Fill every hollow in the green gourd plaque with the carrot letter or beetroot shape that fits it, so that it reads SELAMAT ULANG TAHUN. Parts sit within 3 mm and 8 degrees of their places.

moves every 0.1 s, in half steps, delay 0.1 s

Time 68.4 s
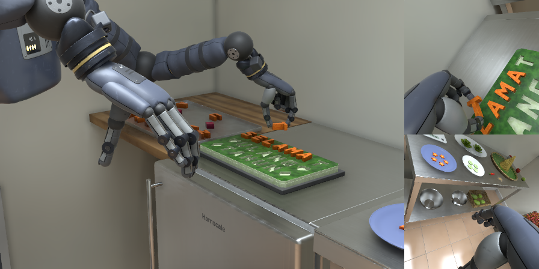C517 R479562428500600500598500479096t515488623i521606624m504606625r487607622l472604602e379500410 L548601602499600500402499481018t515476624i515430625m506455563r490457556l478459551e459574642

L557512407501466498500
L556518408501466498500
L550524422500466500500
L540530437500470500500
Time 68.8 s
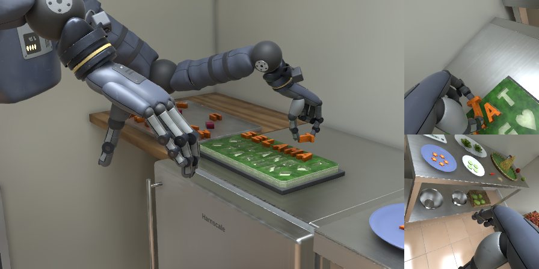C517 R479562428500600500598500479096t515488623i521606624m504606625r487607622l472604602e379500410 L561604582499600500410499456018t515476624i515430625m506455563r490457556l478459551e473574616

L522528464500482497500
L509520486
L502510501
L500504503500500500500
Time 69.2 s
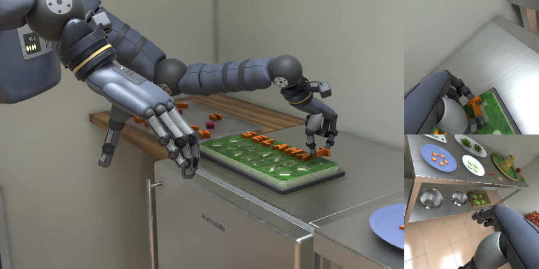C517 R479563428500600500598500479096t515488623i521606624m504606625r487607622l472604602e379500410 L567609573500600500417500444018t515476624i515430625m506455563r490457556l478459551e478571602

hold
hold
L497506500
L494514501
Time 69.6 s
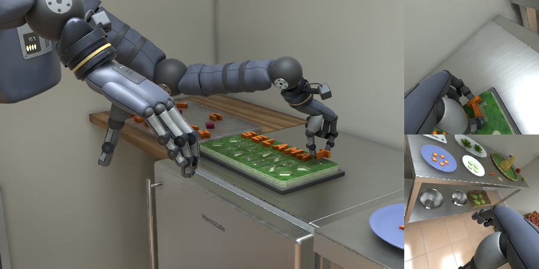C517 R479562428500600500598500479096t515488623i521606624m504606625r487607622l472604602e379500410 L567609573500600500417500444018t515476624i515430625m506455563r490457556l478459551e478571602

L496516502
L499514502
L500512500
L500512500
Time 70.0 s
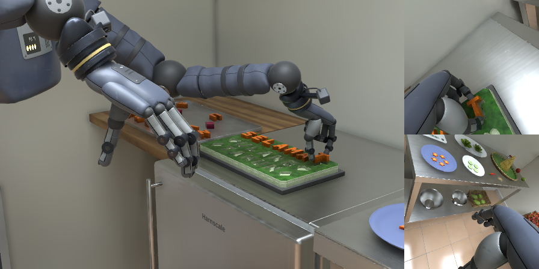C517 R479562429500600500598500479096t515488623i521606624m504606625r487607622l472604602e379500410 L566612573500600500417500444018t515476624i515430625m506455563r490457556l478459551e477572602

hold
hold
hold
L500498500
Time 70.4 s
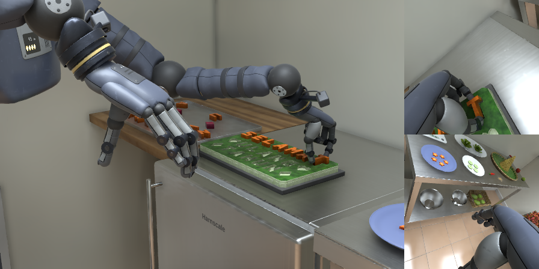C517 R479562428500600500598500479096t515488623i521606624m504606625r487607622l472604602e379500410 L566613573500600500417500444018t515477624i515430625m506455563r490457556l478459551e477572602

L498492499
hold
hold
L500504500
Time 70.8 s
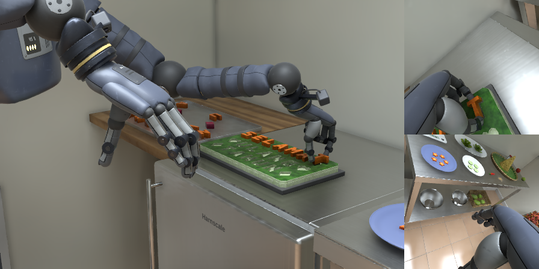C517 R479562428500600500598500479096t515488623i521606624m504606625r487607622l472604602e379500410 L566613573500600500417500444018t515477624i515430625m506455563r490457556l478459551e477572602

L500508500
L500508500
hold
hold
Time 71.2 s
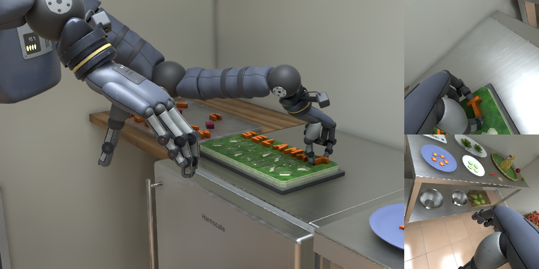C517 R479562428500600500598500479096t515488623i521606624m504606625r487607622l472604602e379500410 L566614573500600500417500444019t515477624i515430625m506455563r490457556l478459551e477572602

hold
L498492499
L500486500
L500486503
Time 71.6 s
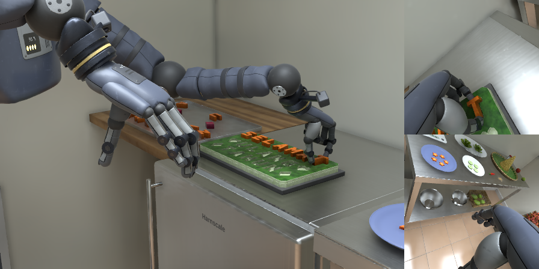C517 R479562429500600500598500479096t515488623i521606624m504606625r487607622l472604602e379500410 L566613572500600500417500444018t515477624i515430625m506455563r490457556l478459551e477572602

hold
L499498502
L499500502
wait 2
L502504501
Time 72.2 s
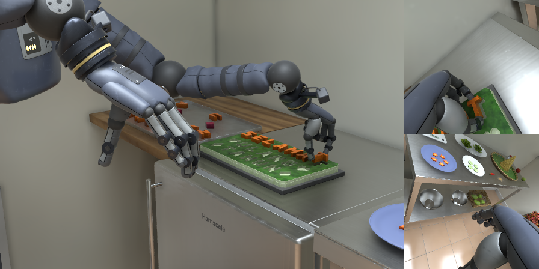C517 R479562428500600500598500479096t515488623i521606624m504606625r487607622l472604602e379500410 L566612573500600500417500444018t515477624i515430625m506455563r490457556l478459551e477572602

L503510503
L502514501
L500514500
hold
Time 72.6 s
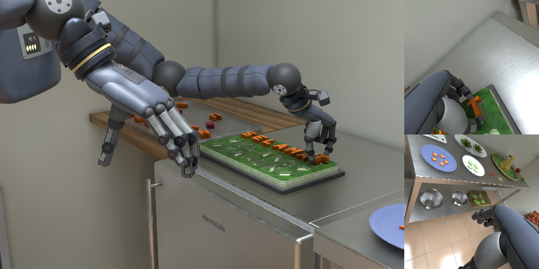C517 R479562429500600500598500479096t515488623i521606624m504606625r487607622l472604602e379500410 L566613573500600500417500444018t515476624i515430625m506455563r490457556l478459551e477572602

hold
hold
L498502499
L498496499
L498498499
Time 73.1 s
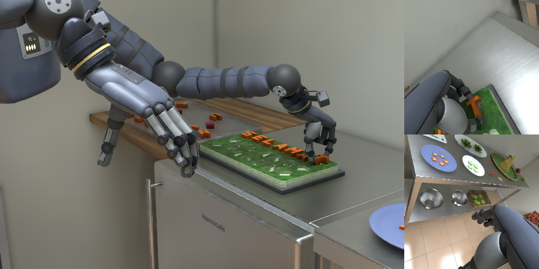C517 R479562428500600500598500479096t515488623i521606624m504606625r487607622l472604602e379500410 L566613573500600500417500444018t514476624i515430625m506455563r490457556l478459551e477572602

L500498497
L500504497
L498508499
hold
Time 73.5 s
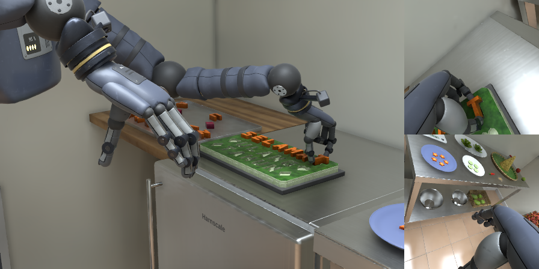C517 R479562428500600500598500479096t515488623i521606624m504606625r487607622l472604602e379500410 L566613573500600500417500444018t514476624i515430625m506455563r490457556l478459551e477572602

L500502500
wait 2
L500500500t501493499i501506499
L500502500t500498500i500502500
Lt500501500i500499500
Lt500502500i500498500
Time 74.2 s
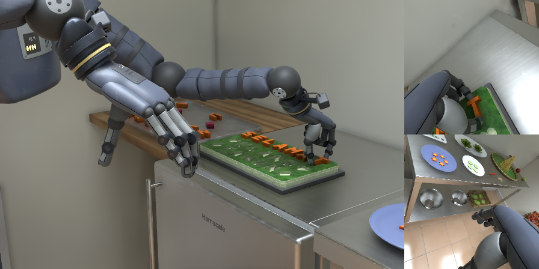C517 R479562428500600500598500479096t515488623i521606624m504606625r487607622l472604602e379500410 L566615573500600500417500444019t514477624i515430625m506455563r490457556l478459551e477572602

L500498500t500503500i500497500
L500492500i500497500
L500478500t500502500i500498500m500500501r500500501l500500501e506490508
L495466506500502500500m500501506r500500503l500500503
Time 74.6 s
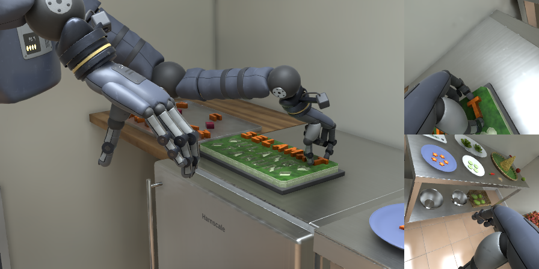C517 R479562428500600500598500479096t515488623i521606624m504606625r487607622l472604602e379500410 L566614572500600500417500444023t514480624i515427625m506455563r490457556l478459551e477572602

L475466526500514500500m500502507r500501504l500501503
L451474550500528500500i500499500m500501507r500502507l501502505
L434482570500534500500t501501500m500500506l500501503
L426488579499534502500r500500503l500500503
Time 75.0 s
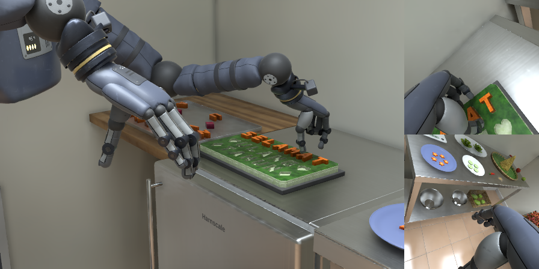C517 R479563428500600500598500479096t515488623i521606624m504606625r487607622l472604602e379500410 L561607577500600500412500453024t514480624i515426625m506457570r490458560l478460555e473574612

L422492581499534502500r500500502l500500502
L421494580500536500500r500500502e426494623
L419496578500536500500m500500501
L419498581499534502500r500501501l501500501
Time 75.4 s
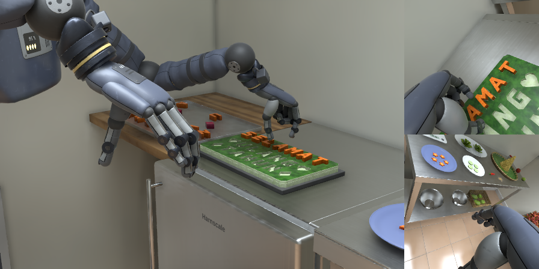C517 R479562429500600500598500479096t515488623i521606624m504606625r487607622l472604602e379500410 L544605594500600500403500477025t515481624i515425625m506457573r490459565l478460558e458577638

L419498581499534502500
L423498579499534502500
L428500573500532500500l500501501
L434500567500528500500e431390589
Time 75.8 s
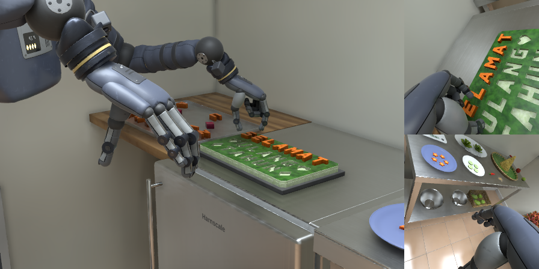C517 R479562429500600500598500479096t515488623i521606624m504606625r487607622l472604602e379500410 L526605611500600500400500503025t515481624i515425625m506457574r490460566l479460559e439567662

L440500559499526502500e444384570
L448502550499524502500e446420543
L453504544499522502500e436472520
L451504550502522501500e421514504
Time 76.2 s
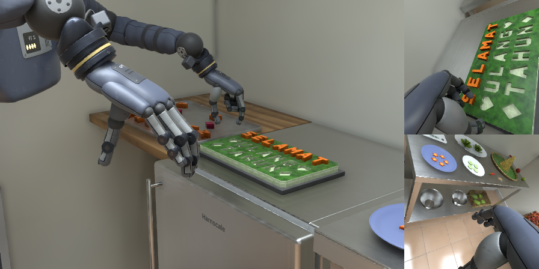C517 R479562429500600500598500479096t515488623i521606624m504606625r487607622l472604602e379500410 L513605624500600499403501523025t515481624i515425625m506457574r490460566l479461560e425546677

L439504564502526501500e402526496
L426504576502530501500e393520491
L421502582500534500500e394530477
L421504582500536500500e406546463
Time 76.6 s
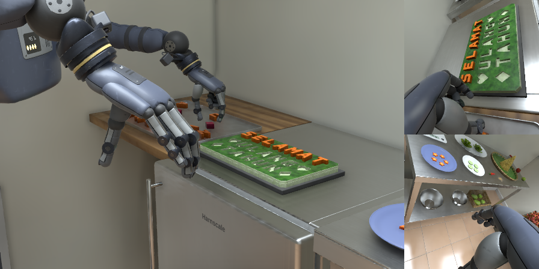C517 R479562428500600500598500479096t515488623i521606624m504606625r487607622l472604602e379500410 L500605636500600499409500541025t515481624i515425625m506457574r490460566l479461560e405549676

L421508580502536501500e424550457
L422510578502536501500e441536464
L422510578500536500500e458528470
L422512578502536501500e468520476
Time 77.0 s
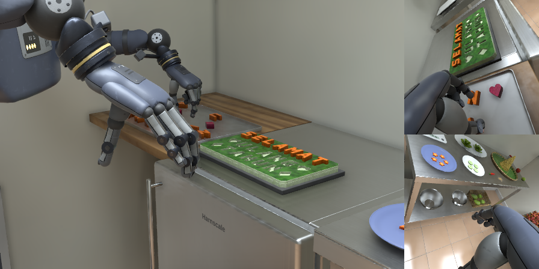C517 R479562429500600500598500479096t515488623i521606624m504606625r487607622l472604602e379500410 L482606654500600499423501563025t515481624i515425625m506457574r490460566l479461560e387558668

L422514578500536503500e479512485
L424516575500536503500e490514487
L435522566500534503500e499508494
L448524550500528503500
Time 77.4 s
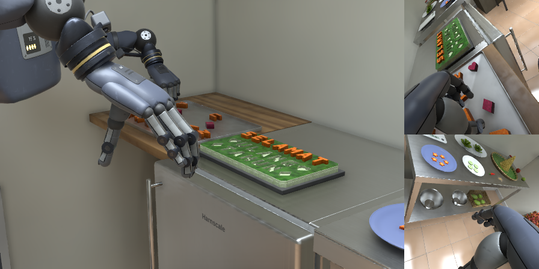C517 R479562429500600500598500479096t515488623i521606624m504606625r487607622l472604602e379500410 L465609670501600500442501581025t515481624i515425625m506457574r490460566l479461560e381562663

L469520531500516503500
L487514513502506501500
L497508503
hold
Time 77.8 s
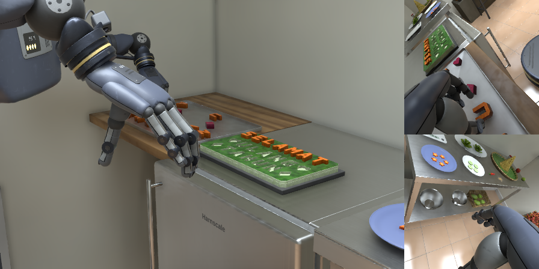C517 R479562429500600500598500479096t515488623i521606624m504606625r487607622l472604602e379500410 L457613678500600499453501588025t515481624i515425625m506457574r490460566l479461560e381561663

hold
hold
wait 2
L498500499
hold
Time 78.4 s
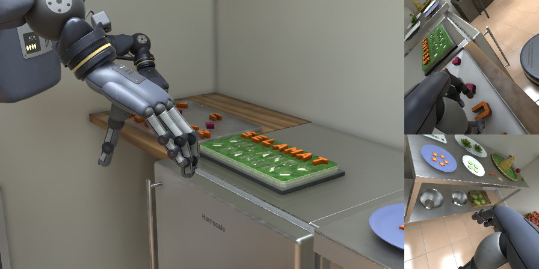C517 R479562429500600500598500479096t515488623i521606624m504606625r487607622l472604602e379500410 L457613678500600500453500588025t515481624i515425625m506457574r490460566l479461560e382561663

hold
L500502500t500499500
L500514500t500498500i500502500
L500524500t500493499i501506499m500500498r500499499l500499499
L500524500t500499500i500501500m500499500r500499500l501500500
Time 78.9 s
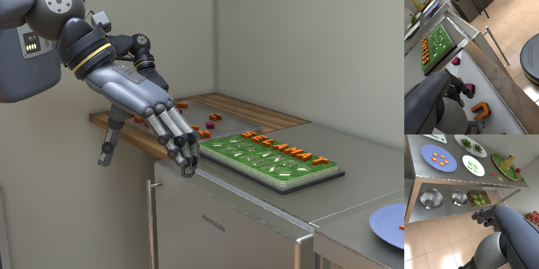C517 R479562429500600500598500479096t515488623i521606624m504606625r487607622l472604602e379500410 L457615677500600500453500588024t515481624i515425625m506457574r490460566l479461560e382562663

L500520500t500495500i500504500m500500499r500500499l500500499
Lt500502501i500499501m500500501r500500501l500500501
L500502500t500497500i500503500r499500500l500499500
Lt500502500i500499500r500500501l500500501
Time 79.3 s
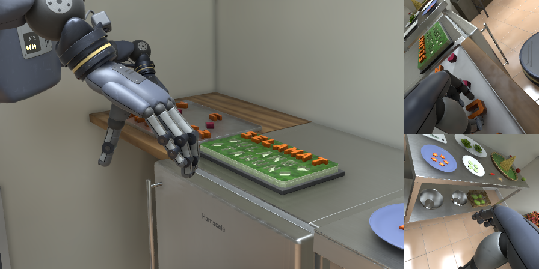C517 R479562429500600500598500479096t515488623i521606624m504606625r487607622l472604602e379500410 L457619677500600500453500588018t515476624i515429625m507457573r490460565l479461559e382563662

hold
Lt500496500i500503500
L500502500
Li500504500
Lt500495500i500504500
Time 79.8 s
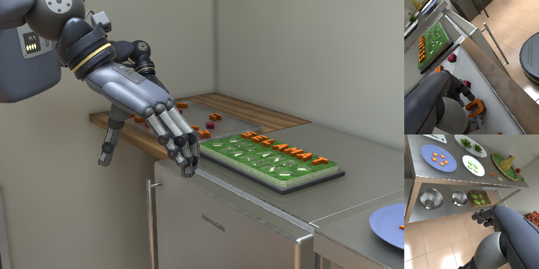C517 R479562429500600500598500479096t515488623i521606624m504606625r487607622l472604602e379500410 L457619677500600500453500588014t515473624i515431625m507457574r490460566l478461560e382563662

Li500504500
Lt500498499i500502499
L500498500t500494498i501506498m500500498r500500498l501500498
L500488500t500492498i501508498m500500497r500500497
L501474498500498500500m500500497l501500497
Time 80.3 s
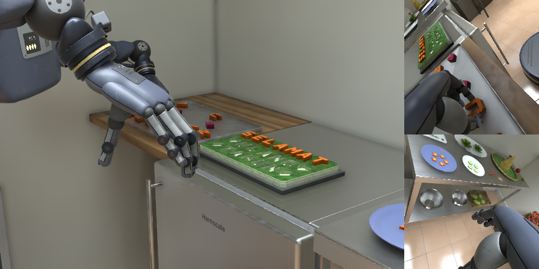C517 R479562429500600500598500479096t515488623i521606624m504606625r487607622l472604602e379500410 L457619677500600500453500588012t515472624i515433625m507457573r490460565l479461559e382563662

L512462489m500500497r500500497l501500497
L523456475500498500500m500500497r500500497
L544454453500498500500t501492498m500500497l500500497
L562460435500496500500m500500497r500500497
